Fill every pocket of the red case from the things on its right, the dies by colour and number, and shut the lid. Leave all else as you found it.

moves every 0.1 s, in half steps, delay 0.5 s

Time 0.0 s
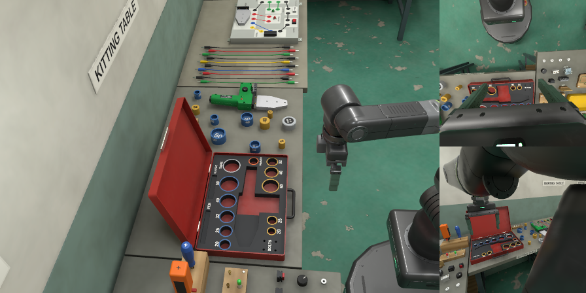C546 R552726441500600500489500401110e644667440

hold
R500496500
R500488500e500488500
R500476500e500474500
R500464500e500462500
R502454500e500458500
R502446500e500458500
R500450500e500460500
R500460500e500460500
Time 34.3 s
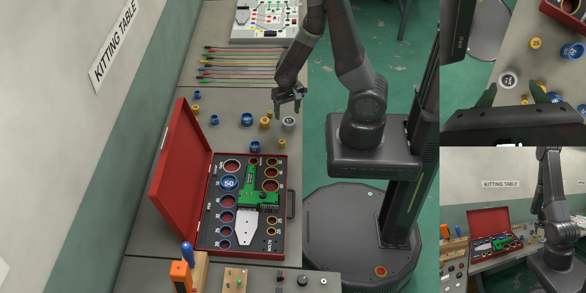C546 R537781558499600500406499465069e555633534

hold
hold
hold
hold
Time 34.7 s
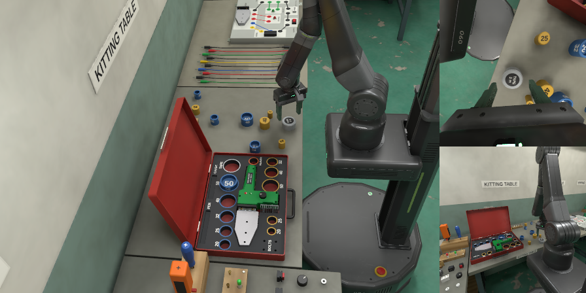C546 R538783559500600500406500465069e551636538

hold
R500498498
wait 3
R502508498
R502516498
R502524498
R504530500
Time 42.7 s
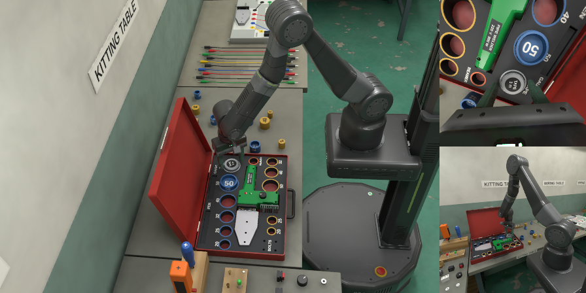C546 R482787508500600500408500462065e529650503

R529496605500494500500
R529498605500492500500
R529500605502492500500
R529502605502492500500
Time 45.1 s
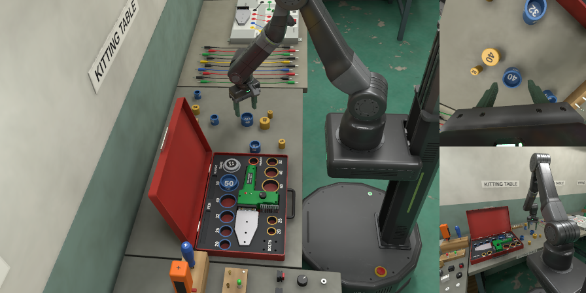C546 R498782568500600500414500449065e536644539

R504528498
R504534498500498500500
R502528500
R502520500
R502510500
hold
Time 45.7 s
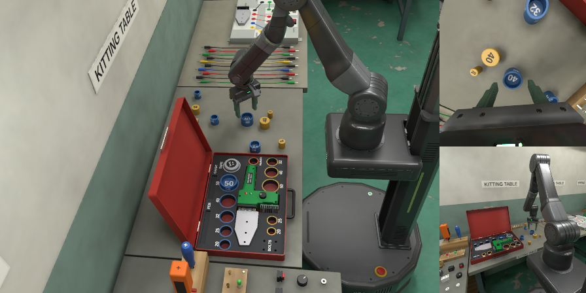C546 R498784568500600500414500449065e535645540

hold
hold
R502498498500500500476
hold
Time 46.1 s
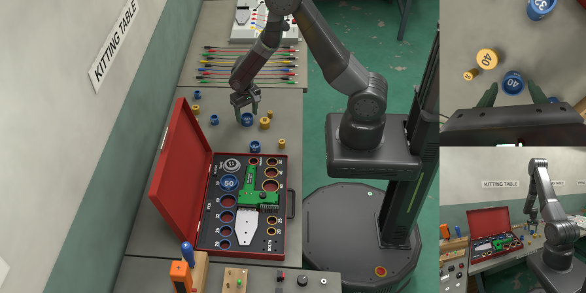C546 R499790568500600500414500449065e530649541

hold
hold
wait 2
R500492500
R500478500500500500490
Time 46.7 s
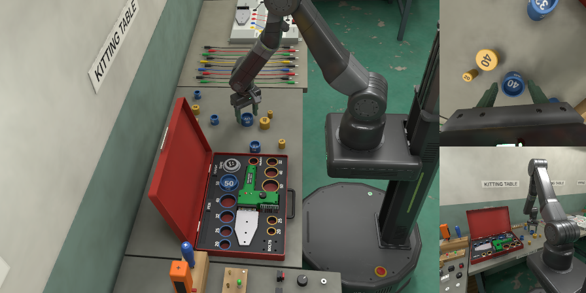C546 R499791568500600500414500449063e530649541

R501458494
R498436484
R494430464500496500500
R490438441500492500500
R485456419500490500500
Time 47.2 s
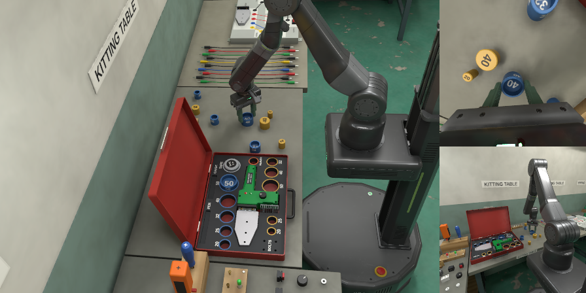C546 R499790568500600500414500449048e530649541

R482474403500490500500
R481488397500490500500
R481494395498488500500
R481498395498488500500
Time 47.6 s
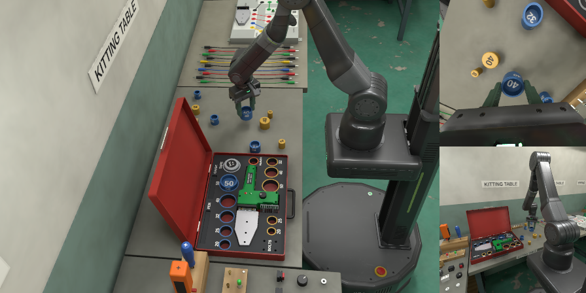C546 R498779564500600500415500448048e539642537

R479498396498488500500
R479498396500488500500
R481500395500490502500
R481500395498490502500
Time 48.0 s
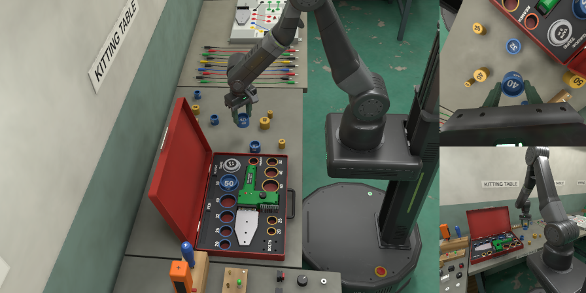C546 R494772545500600501419501441048e544638525

R479498396498488500500
R479498398498488500500
R481500397498488500500
R481502397498488500500
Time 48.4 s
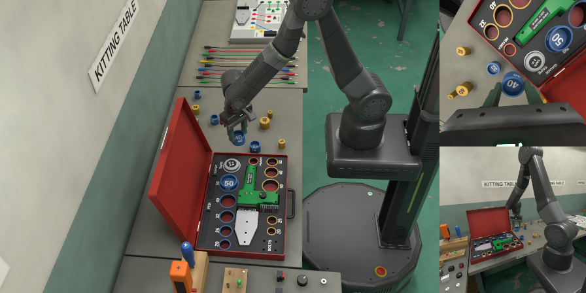C546 R489772522501600501425501434048e543639513

R481506397500488500500
R482514405500490500500
R486526421498492500500
R490534447498494500500
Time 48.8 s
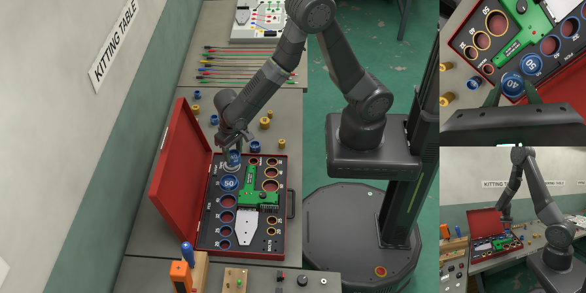C546 R484772499500600500430500428048e542641502

R495532474
R499522494
R502508502
hold
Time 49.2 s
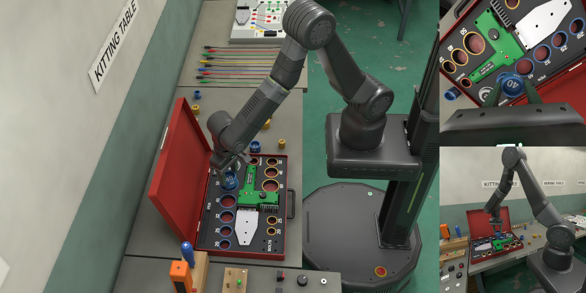C546 R480774477500600501437501422048e539646491

R502498502
hold
hold
hold
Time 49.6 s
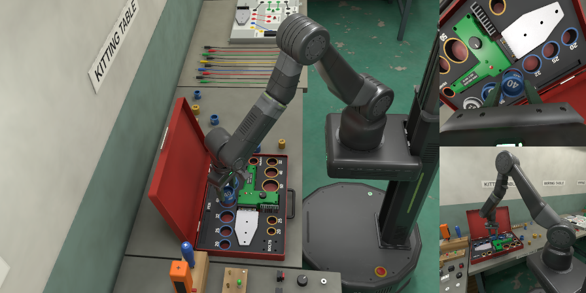C546 R478781469500600500439500421048e535651485

R502496504
R503496506
hold
hold
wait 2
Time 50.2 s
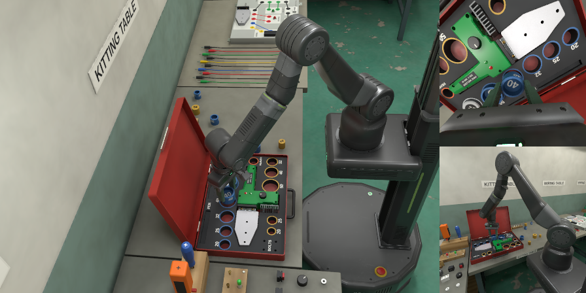C546 R479781469500600500439500421048e535651485

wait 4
R500504500
R500512500
R500518500
R500518500
R500520500
R502520502
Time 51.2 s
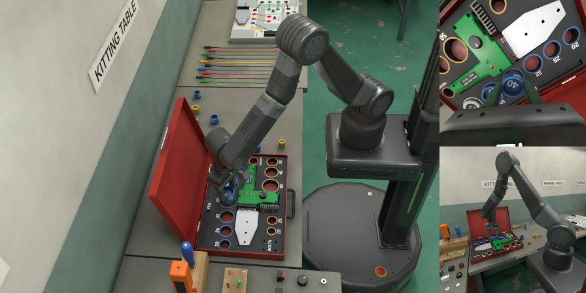C546 R479781470500600500439500421048e535651485

R502518502
R502512502
R502506502
hold
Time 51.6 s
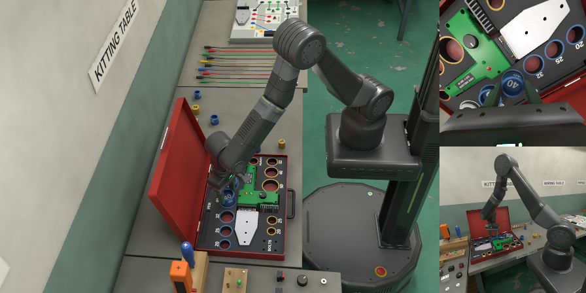C546 R478785469500600500439500421048e533653484

hold
R502498502500500502510
R502498502500500502509
hold
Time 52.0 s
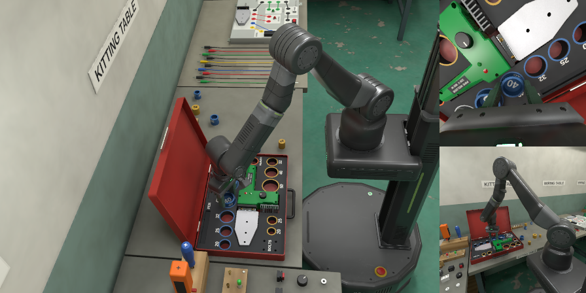C546 R478789469500600500439500421048e531656482

hold
hold
hold
hold
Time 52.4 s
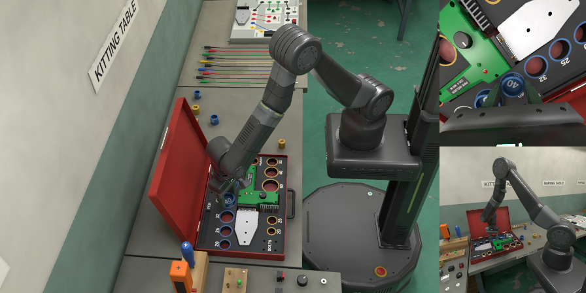C546 R478790469500600500439500421048e531656482

R502486502
R502472504
R507458513
R513450527500502500500
R521456550500504500500
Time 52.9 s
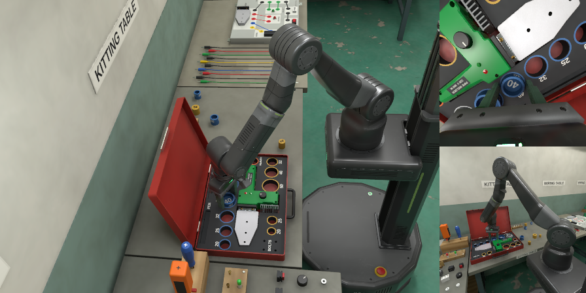C546 R478790469500600500439500421057e531656482

R530466571500506500500
R537480587500508500500
R540490592500510500500
R540496594500510500500
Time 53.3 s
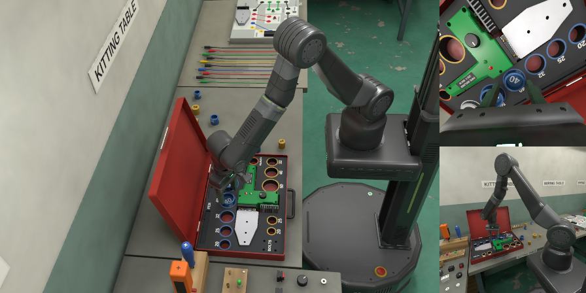C546 R479783471500600500439500421057e534652484

R540498594500510500500
R542498594500508500500
R542498592502508500500
R540502592502510500500
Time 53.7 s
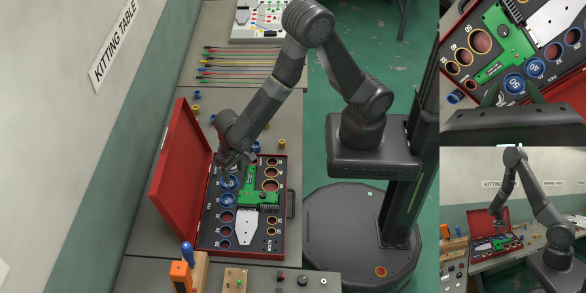C546 R486777487499600500435500424057e540645494

R538506590500510500500
R535512581500508500500
R529516567502506500500
R519520544
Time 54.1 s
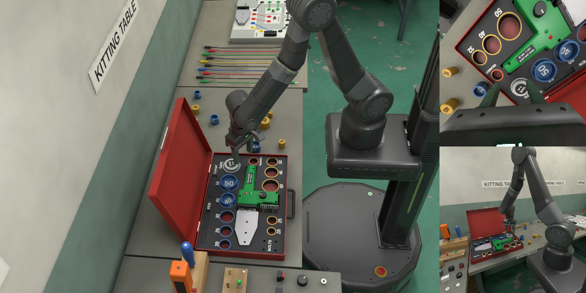C546 R494777507499600499430499429057e543640504

R511520523500502500500
R505514508
R502506502
hold
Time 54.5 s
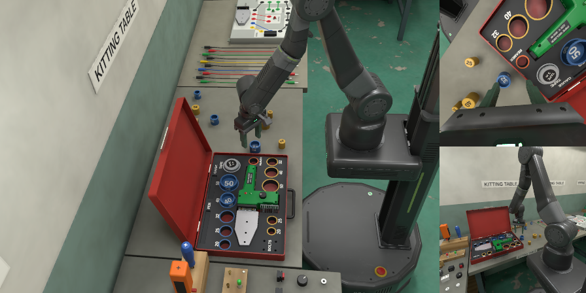C546 R502779526499600499425499434057e544638514

hold
hold
hold
hold
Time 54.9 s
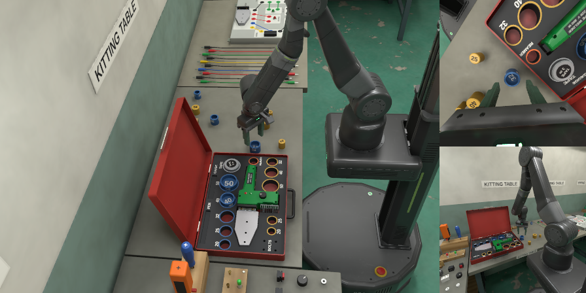C546 R504783530500600499424499435057e540640517

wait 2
R502506498
R504516498
R504526500502500500500
R504530500
R504526500
R502520500
R500510500
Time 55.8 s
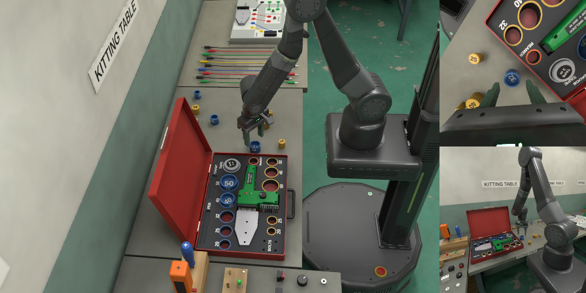C546 R504784530500600500424499435057e540640517

hold
hold
R502498502500500500475
hold
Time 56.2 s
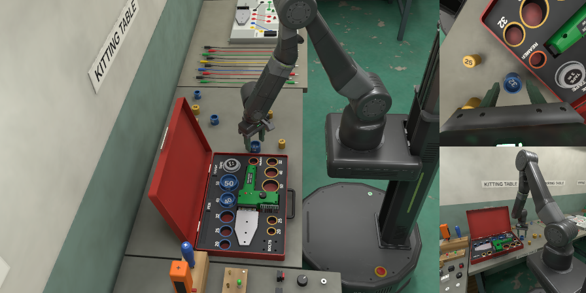C546 R504790530500600501424500435057e534644516

R502500500
hold
hold
hold
R502496500
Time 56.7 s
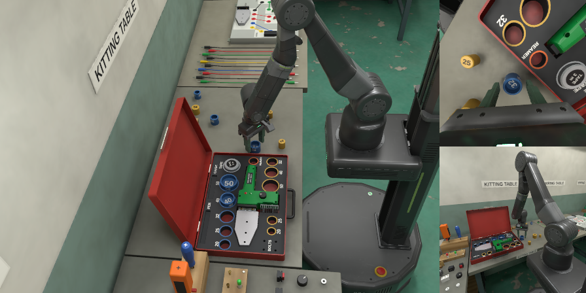C546 R504791530500600501424500435057e533645516

R502484500
R502468498
R497446490
R493430477500498500500
R485434451500496500500
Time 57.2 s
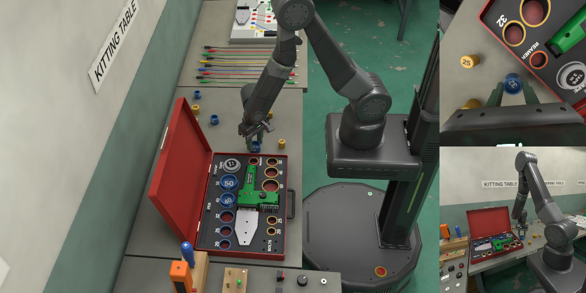C546 R504791530500600501424500435040e533645516

R476448428500494500500
R468468411500494498500
R465482401498492500500
R465494397498492500500
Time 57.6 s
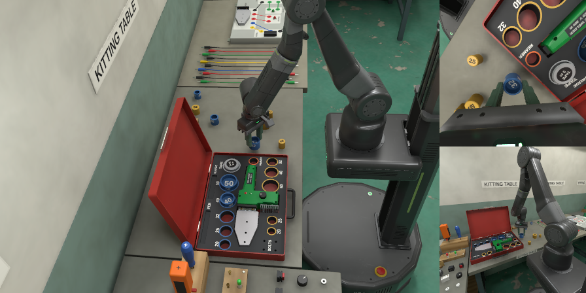C546 R503782528500600501424500435040e539641516

R465498397498492500500
R465500397498492500500
R465500397498492500500
R465500397500492500500
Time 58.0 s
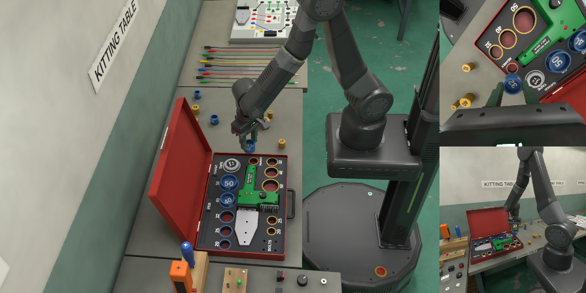C546 R498773512500600501427501431040e548636510

R465500399500492500500
R465502399498492500500
R465508401498492500500
R471522413498492502500
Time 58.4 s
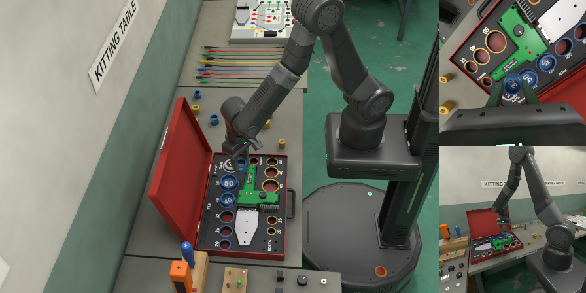C546 R490772489500600501432501427040e546640499

R477532432
R486534461498498500500
R494530485
R500516498
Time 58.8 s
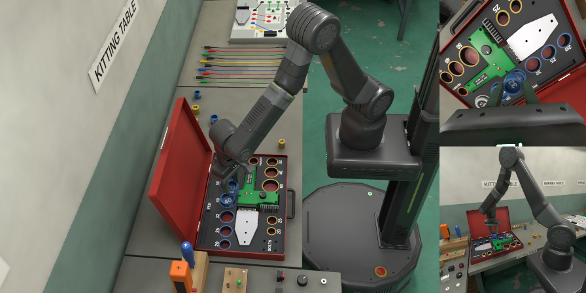C546 R482773467501600501436501423040e542645487

hold
hold
R502498502
hold
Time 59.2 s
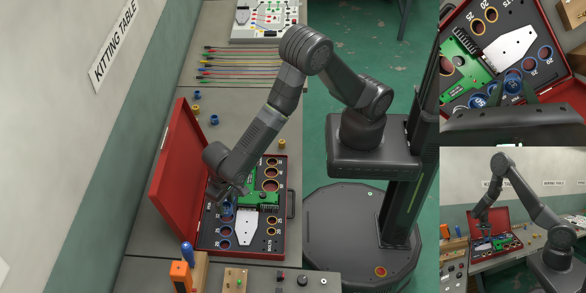C546 R477780454500600500439501421040e537653478

hold
hold
hold
hold
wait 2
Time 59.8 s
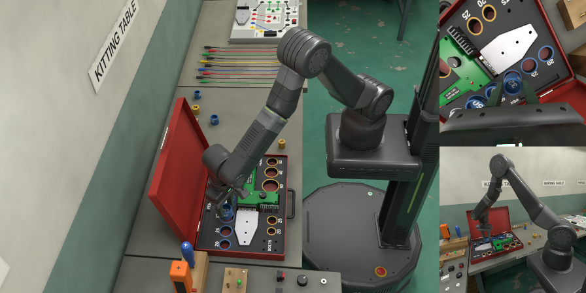C546 R477782454500600500439500421040e536655477

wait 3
R502506504
R502516504500498502500
R502524504
R502528502500500500500
R502526502
R502520502
R502510502
hold
hold
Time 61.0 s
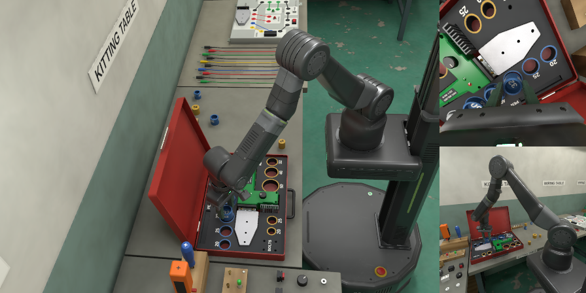C546 R477785454500600500439500421040e534656476

hold
R502498502500500500510
R502498502500500500508
hold
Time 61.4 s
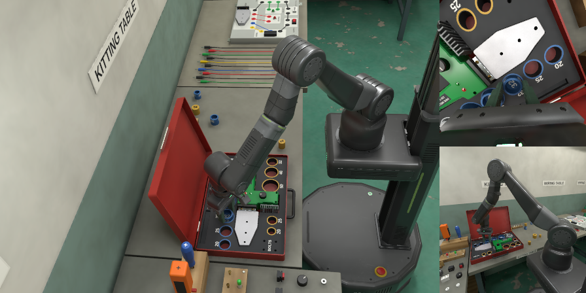C546 R477790454500600500439500421040e532659474

hold
R502490502
R502474502
R505460512500498500500
R511450527500494500500
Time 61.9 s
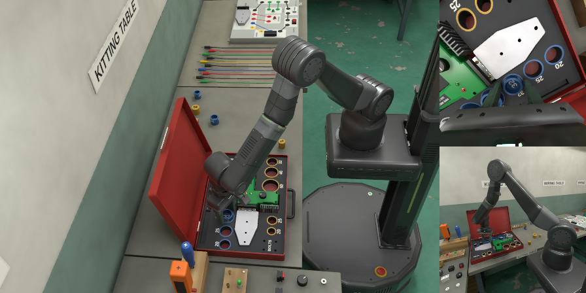C546 R477790454500600500439500421050e532659474

R520450552500488500500
R531462579500482500500
R536478597500478500500
R537490605500478500500
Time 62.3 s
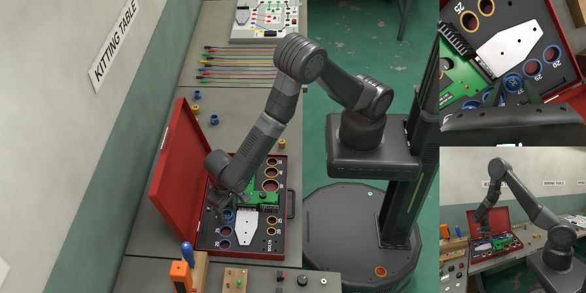C546 R477786454500600500439500421048e533658475

R540496606502476500500
R540498606502476500500
R540498606500476500500
R540498606500476500500
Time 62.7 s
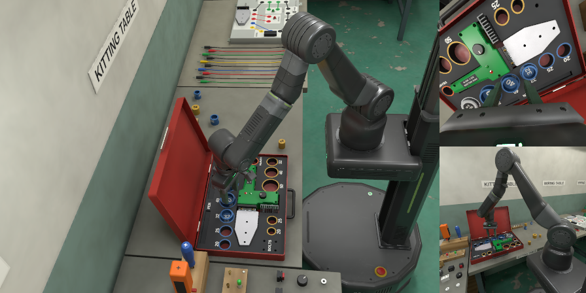C546 R482777468500600500448500415048e539649484

R540498606502476500500
R539498604502478500500
R537498605500478500500
R538498607500476500500
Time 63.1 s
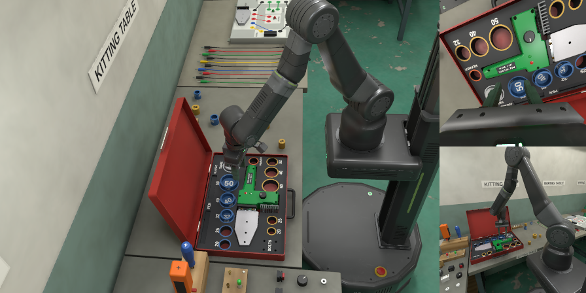C546 R490777490500600500464500407048e542643495

R540500606502476500500
R539500604502476500500
R537500605502476500500
R538500607502476500500
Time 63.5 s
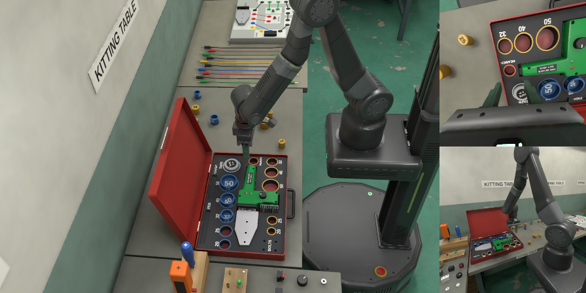C546 R499777513500600500481500402048e545639507

R535504601502478500500
R534512591502480500500
R526518570502484500500
R515522543502490500500
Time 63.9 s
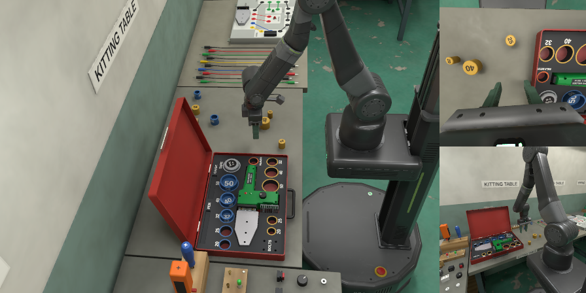C546 R507777536500600499499499400048e547636519

R506518519502494500500
R503510508
hold
hold
